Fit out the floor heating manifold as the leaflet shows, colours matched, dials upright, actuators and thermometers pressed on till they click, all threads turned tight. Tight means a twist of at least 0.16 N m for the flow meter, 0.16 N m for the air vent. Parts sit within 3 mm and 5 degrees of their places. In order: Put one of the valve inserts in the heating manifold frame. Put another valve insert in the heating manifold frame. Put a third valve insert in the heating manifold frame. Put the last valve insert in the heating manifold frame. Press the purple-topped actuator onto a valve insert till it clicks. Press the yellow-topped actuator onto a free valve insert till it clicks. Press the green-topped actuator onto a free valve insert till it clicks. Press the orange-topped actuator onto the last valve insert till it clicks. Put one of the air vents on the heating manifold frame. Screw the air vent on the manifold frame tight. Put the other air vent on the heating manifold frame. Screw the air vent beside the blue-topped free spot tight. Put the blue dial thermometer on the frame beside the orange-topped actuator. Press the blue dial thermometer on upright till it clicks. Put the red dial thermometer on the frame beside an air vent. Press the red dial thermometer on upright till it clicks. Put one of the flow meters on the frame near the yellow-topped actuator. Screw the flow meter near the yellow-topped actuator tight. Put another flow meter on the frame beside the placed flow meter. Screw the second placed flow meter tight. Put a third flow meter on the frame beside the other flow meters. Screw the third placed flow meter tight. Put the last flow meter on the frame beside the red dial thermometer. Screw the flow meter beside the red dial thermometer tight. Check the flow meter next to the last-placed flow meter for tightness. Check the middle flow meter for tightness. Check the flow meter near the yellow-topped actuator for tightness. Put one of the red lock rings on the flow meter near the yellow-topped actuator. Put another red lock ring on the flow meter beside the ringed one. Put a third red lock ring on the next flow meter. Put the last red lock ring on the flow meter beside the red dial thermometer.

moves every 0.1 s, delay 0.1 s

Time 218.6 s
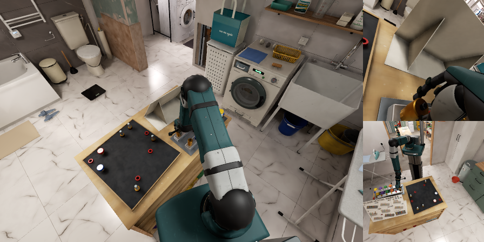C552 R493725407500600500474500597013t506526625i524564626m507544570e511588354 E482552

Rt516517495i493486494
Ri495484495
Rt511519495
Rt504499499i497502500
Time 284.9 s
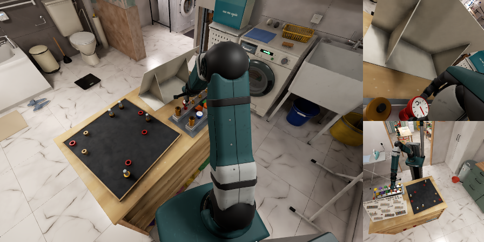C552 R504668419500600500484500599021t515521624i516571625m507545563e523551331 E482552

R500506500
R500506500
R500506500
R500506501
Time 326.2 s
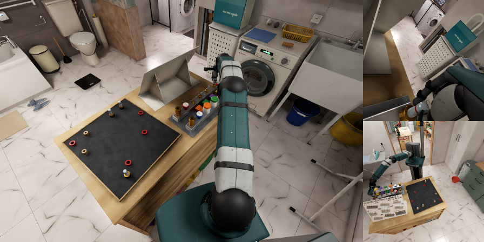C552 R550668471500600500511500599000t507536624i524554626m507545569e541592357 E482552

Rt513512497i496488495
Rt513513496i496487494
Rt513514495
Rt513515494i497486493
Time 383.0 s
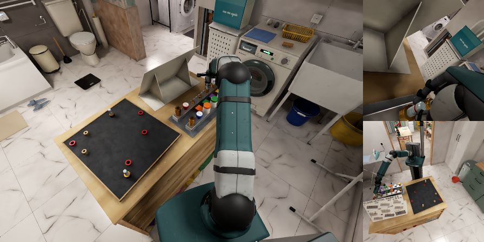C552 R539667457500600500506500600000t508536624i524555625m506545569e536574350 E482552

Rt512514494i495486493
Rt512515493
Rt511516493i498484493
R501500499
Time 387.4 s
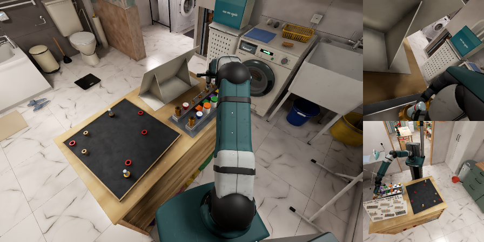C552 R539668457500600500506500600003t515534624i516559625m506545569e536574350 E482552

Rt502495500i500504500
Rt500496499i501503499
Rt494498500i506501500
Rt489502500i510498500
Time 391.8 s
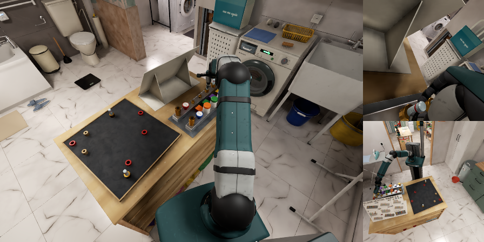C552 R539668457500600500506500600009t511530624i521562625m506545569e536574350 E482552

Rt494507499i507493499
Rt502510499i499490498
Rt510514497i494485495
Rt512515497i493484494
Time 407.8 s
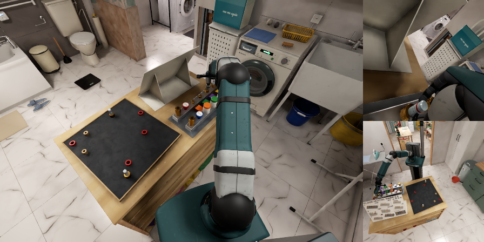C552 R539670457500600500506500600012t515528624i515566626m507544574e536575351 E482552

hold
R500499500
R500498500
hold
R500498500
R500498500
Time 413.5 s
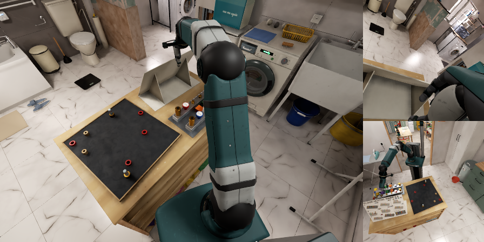C552 R484618440500600500474500596017t515524624i515570626m506543574e517550329 E482552

R443502483500491500500
R443502483500491501500
R442502482500491500500
R442502482500490500500
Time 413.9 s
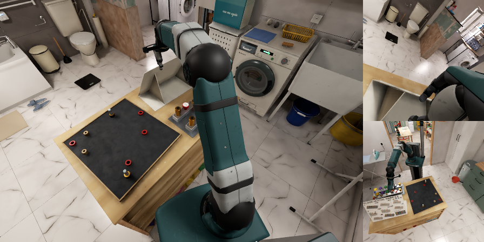C552 R464618434500600500462500593017t515524624i515570626m506543574e510551327 E482552

R443502483500490500500
R443502483500491500500
R443501482500491501500
R443502482500491501500
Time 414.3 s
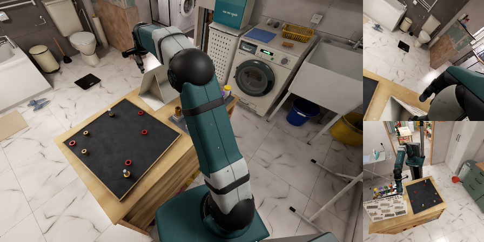C552 R441619426500600500450500587017t515524624i515570626m506543574e501555327 E482552

R443502482500491500500
R443503482500491500500
R444505483500492501500
R444508483500492501500
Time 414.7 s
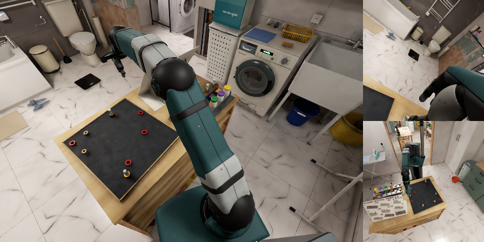C552 R416620418500600500438500579017t515524624i515570626m506543574e491562328 E482552

R447514483500492500500
R450523484500493500500
R459534487500495501500
R473545491500497501500
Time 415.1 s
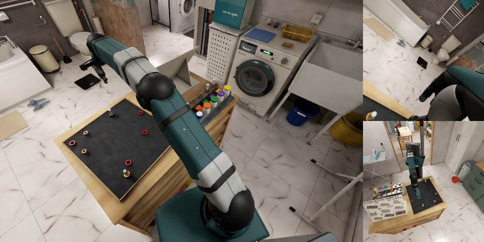C552 R398627412501600500431501573017t515524624i515570626m506543574e480575330 E482552

R486553496501498501500
R495557498
R499557499
R500557500500500500500
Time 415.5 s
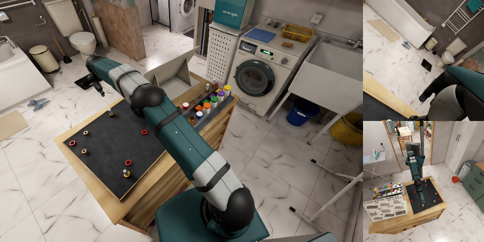C552 R392649411500600500430500571017t515524624i515570626m506543574e476582331 E482552

R500551500
R500541500
R501526500
R501512500
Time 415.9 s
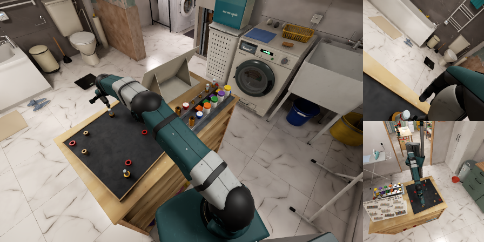C552 R392668411500600500429500571017t515524624i515570626m506543574e475589333 E482552

hold
hold
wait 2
R500508500
R500517500
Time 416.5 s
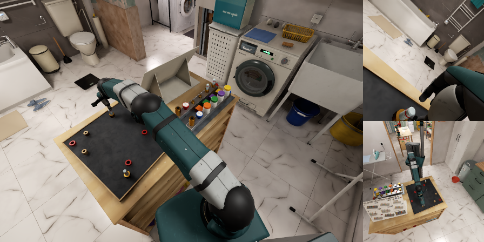C552 R392671411500600500430500571017t515524624i515570626m506543574e474590333 E482552

R500521500
R500519500
R500511500
hold
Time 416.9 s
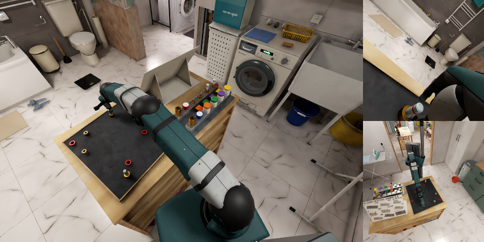C552 R393678411500600500430500571017t515524624i515570626m506543574e474594334 E482552

hold
hold
Rt500504500i500495500
hold
Ri500495500
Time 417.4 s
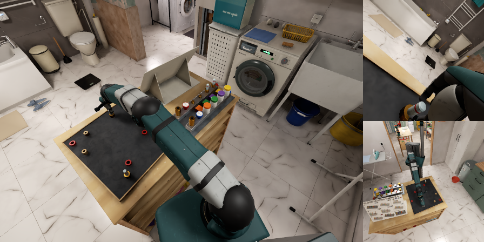C552 R392679411500600500430500571013t515527624i515567626m506543574e474594334 E482552

Rt500503501i500494500
Rt500503501i500495500
Rt499504500i500494500
Rt500506500i501494500
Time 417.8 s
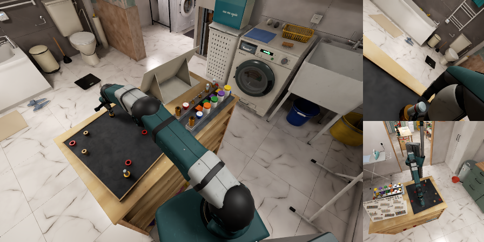C552 R392678411500600500430500571006t515531625i516560626m506544574e474594334 E482552

Rt500506500i501494500
Rt500501499i500497499
Rt500506498i501492497m500500499
Rt501512495i502486494m500500497
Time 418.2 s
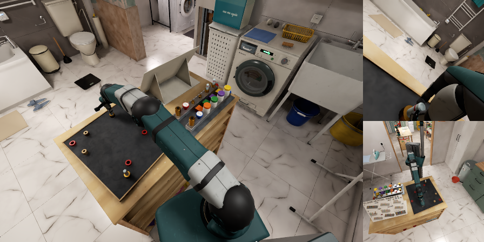C552 R392679411500600500430500571004t515531625i516558626m506544574e474594334 E482552

Rt502517495i503484494
R500492500m500500497
R500478500t502517495m500500497
R501462500m500500497
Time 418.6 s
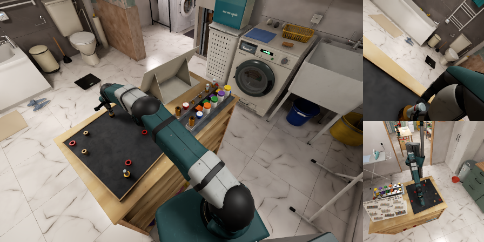C552 R392675411500600500430500571003t515533624i516558625m506544571e474592334 E482552

R501450500t502516495m500500497
R501444500
R500442500m500500497
R505443499500501500500
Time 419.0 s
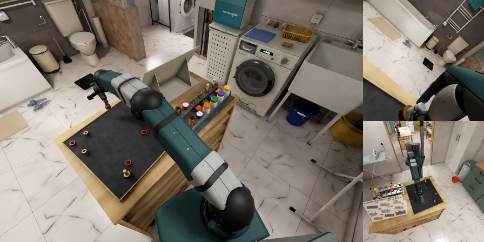C552 R393654411500600500430500571003t515533624i516558626m506544567e476582331 E482552

R514446498500502500500
R529455496500503500500m500500497
R542467495500504500500
R551479495499505499500
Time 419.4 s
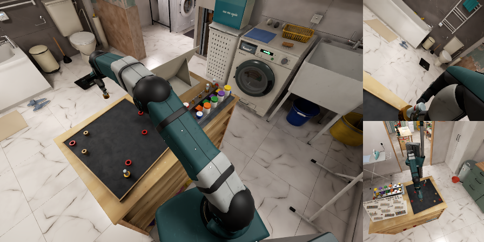C552 R403635409499600501432499574003t515533624i516558626m507544564e485566327 E482552

R556488497499506499500m500501498
R558494499499507499500
R559498500500508500500
R559500502500508500500
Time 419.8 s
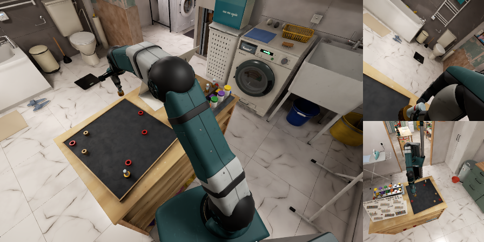C552 R426632409499600501440499580003t515533624i516558626m507545562e497552321 E482552

R559501504499508499500
R558501507499509499500
R559501509499510499500
R559500510500510500500
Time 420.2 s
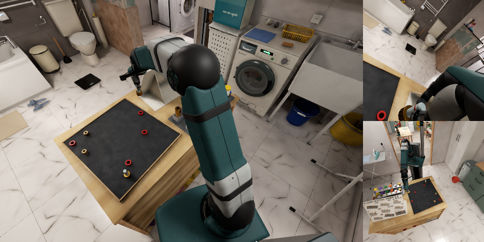C552 R449632411499600500451500587003t515533624i516558626m507545562e508545317 E482552

R559500512500510499500
R558500514500510499500
R558500516500511499500
R558500517500511500500
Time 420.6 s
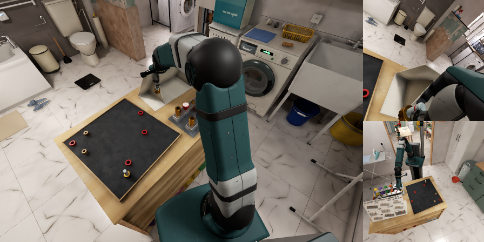C552 R475632417499600500466500594003t515533624i516558626m507545562e516542316 E482552

R557500519500511500500
R556501521500510499500
R556501523500510499500
R555500525500510500500
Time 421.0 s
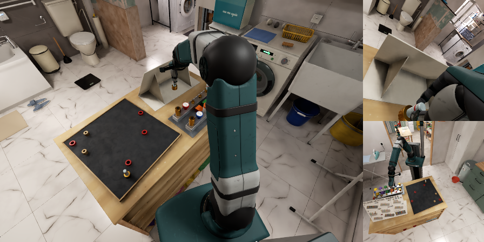C552 R497632426500600500480500598003t515533624i516558626m507545562e522543319 E482552

R555502526500510500500
R553505527500510500500
R552510528500509500500
R547519527500508500500
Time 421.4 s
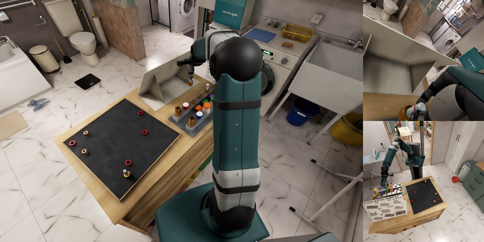C552 R515635436500600499492500600003t515533624i516558626m507545562e528547327 E482552

R541531524501507500500t503516495
R529542518501505500500
R516550509
R506549503
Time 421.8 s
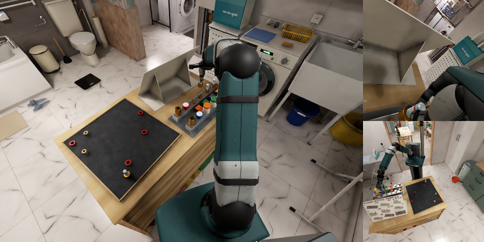C552 R527650444499600500500500600004t516533624i516558626m507545562e531556337 E482552

R502541500
R500526499
R500512499
hold
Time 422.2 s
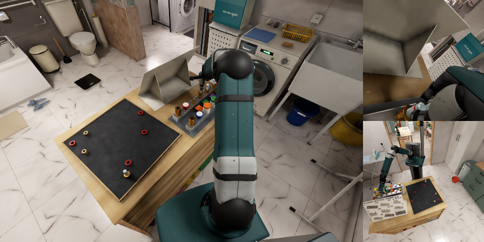C552 R527663444500600500500500600004t516533624i516558626m507545562e531561341 E482552

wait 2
R500500501
R501502502
R501504503
R501505502500500500500
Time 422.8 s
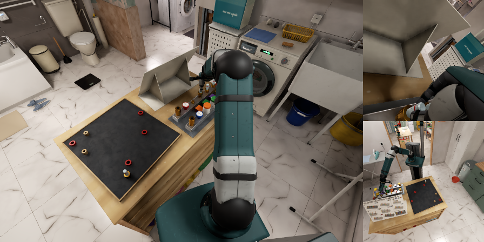C552 R527663444500600500500500600004t516533624i516558626m507545562e532562342 E482552

R500505501
R500505500
R500505500
R499505500
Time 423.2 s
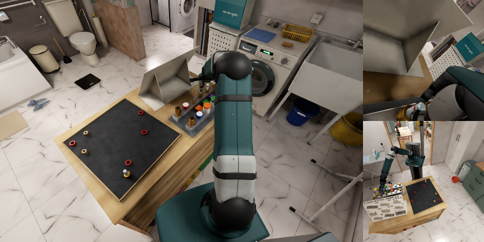C552 R527665445500600500500500600004t516533624i516558626m507545562e532563343 E482552

R499504500
hold
hold
R500500500t501510497i501490496m500500501
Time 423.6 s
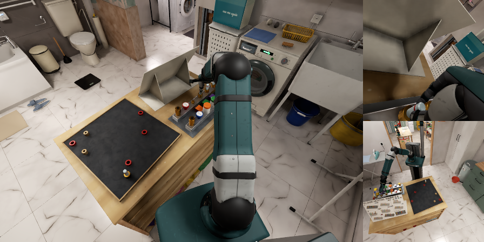C552 R527667445500600500500500600005t516532624i516558625m507545563e531564344 E482552

Rt500497500i500503500m500500502
Rt499495500i501505500m500500503
Rt495497500i505503500
Rt491501500i509499500m500499502
Rt489505500i511495500m500499502
Rt492506500i508494500
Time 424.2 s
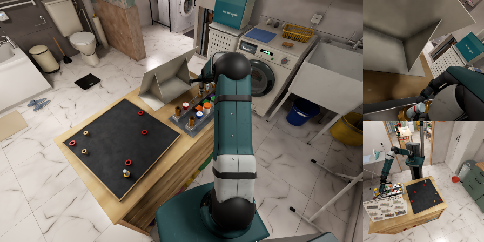C552 R527667445500600500500500600008t509530624i523560626m507544566e531564343 E482552

Rt499509500i501492499m500500502
Rt508513498i495487496
Rt512515497i492484494
Rt514510498i494489496
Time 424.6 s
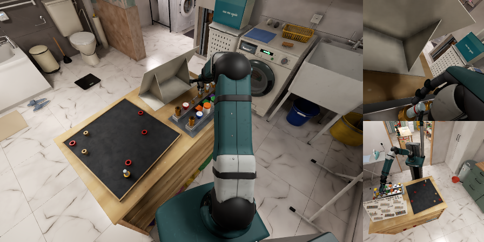C552 R527667445500600500500500600000t506537625i527552625m507544568e531564343 E482552

Rm500500501
Rt514511497
Ri496488494
Rt513514495i495487493
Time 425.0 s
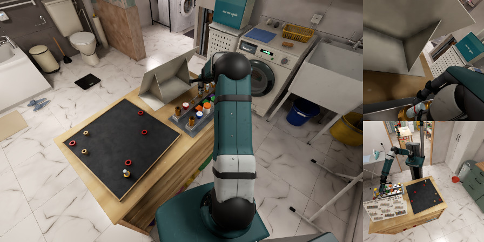C552 R527667445500600500500500600000t508535625i524554626m507544569e531564343 E482552

Rt513515494i496486493
Rt512516494
Rt511518494i499484494
hold
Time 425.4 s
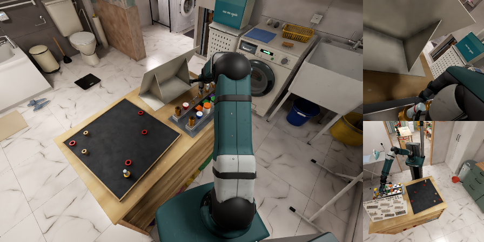C552 R527667445500600500500500600002t512533625i520556626m507544569e531564343 E482552

Rt505499500i496502500
Rt503496500i498504500
Rt502496499i499505499
Rt498497499i503503499
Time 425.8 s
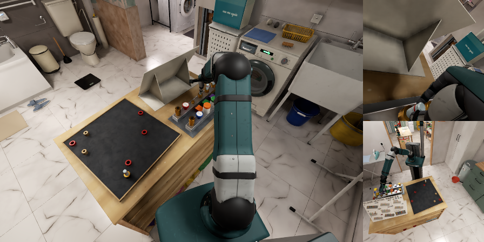C552 R527667445500600500500500600007t516530625i516560626m507544569e531564343 E482552

Rt492500500i508500500
Rt488504500i511497500
Rt488506500i510494500
Rt495508500i505493500
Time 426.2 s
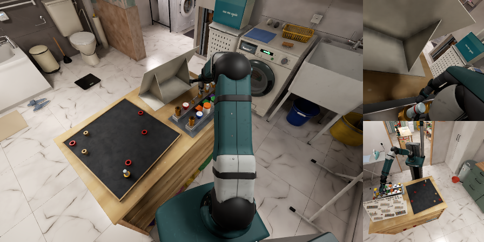C552 R527667445500600500500500600005t506531625i526559625m507544569e531564343 E482552

Rt505511499i498489498
Rt512515497i493485495
Rt514510498
Rt513509498
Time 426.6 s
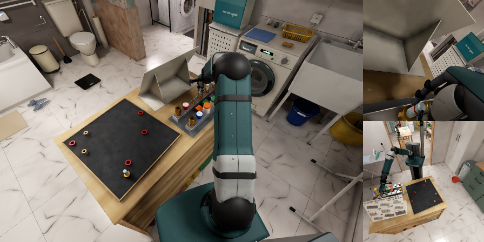C552 R527667445500600500500500600000t506537624i526553625m507544569e531564343 E482552

Rt513510498i495489495
Rt513512497
Rt513513496i494487494
Rt513514495
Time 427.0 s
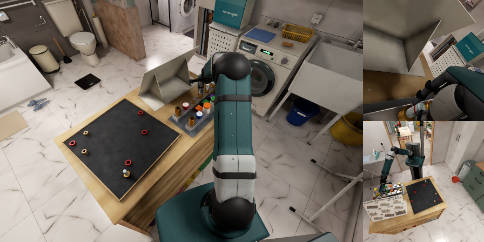C552 R527667445500600500500500600000t508535625i524554626m507544569e531564343 E482552

Rt513515494
Rt513517494
hold
Rt505500500i497501500
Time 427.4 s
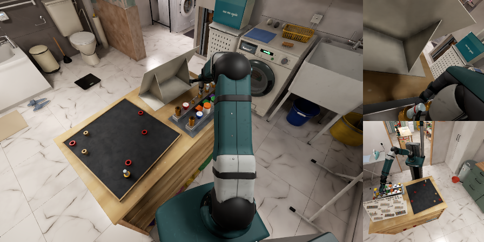C552 R527667445500600500500500600003t513532625i518556626m507544569e531564343 E482552

Rt504498500i497503500
Rt503496499i497505499
Rt501497499i501504499
Rt495499500i506502500
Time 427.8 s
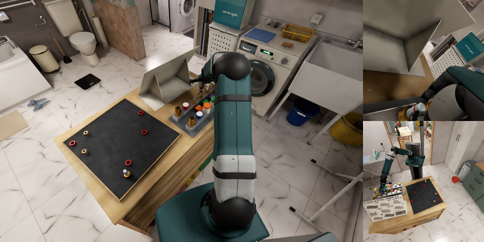C552 R527667445500600500500500600008t517529624i516561625m507544569e531564343 E482552

R500500500t489502500i510498500
Rt487506500i511495500
Rt492507500i508493500
Rt501510499i501491498
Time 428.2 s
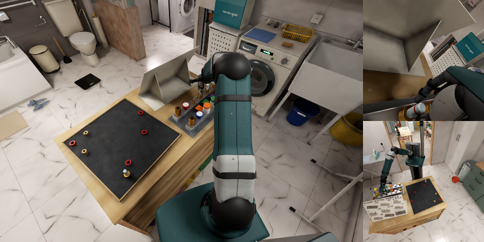C552 R527667445500600500500500600005t505531624i527559626m507544569e531564343 E482552

Rt509514498i494486496
Rt513515497i492484494
Rt514510498i494489496
hold
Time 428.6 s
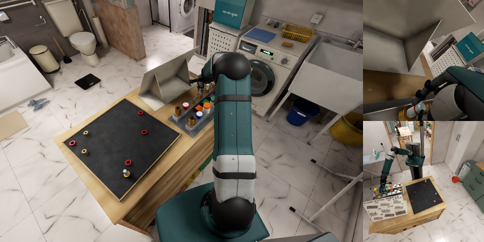C552 R527667445500600500500500600000t507537625i525552625m507544569e531564343 E482552

Rt513510497
Rt513513496i496488494
Rt513514495
Rt513516494i496487493
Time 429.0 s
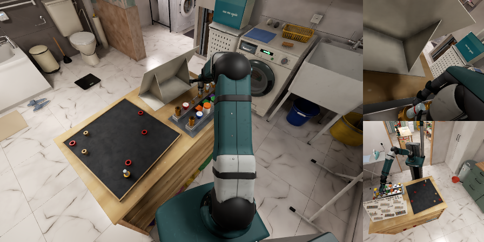C552 R527667445500600500500500600000t508534625i523554625m507544569e531564343 E482552

hold
Rt512517494i497485494
hold
Rt506499500i496503500
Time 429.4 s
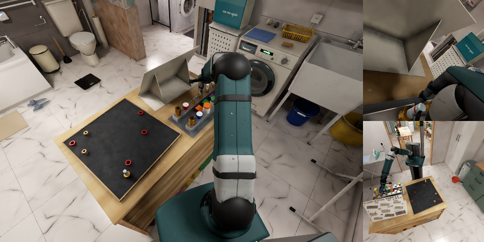C552 R527667445500600500500500600003t512533625i518556626m507544569e531564343 E482552

Rt505496500i498505500
Rt503496500
Rt497497500i503503500
Rt491501500i509500500
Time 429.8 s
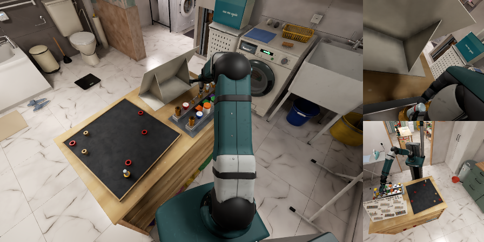C552 R527667445500600500500500600009t517529625i516561626m507544569e531564343 E482552

Rt488504500i512496500
Rt489506500i510494500
Rt497508499i503492499
Rt506513499i496488497
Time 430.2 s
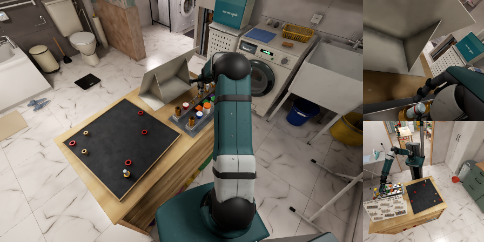C552 R527667445500600500500500600003t504532625i528557626m507544569e531564343 E482552

Rt512516497i492484494
R500500500t514510498i494488496
Rt514510498i495489496
Rt514510497i496489495
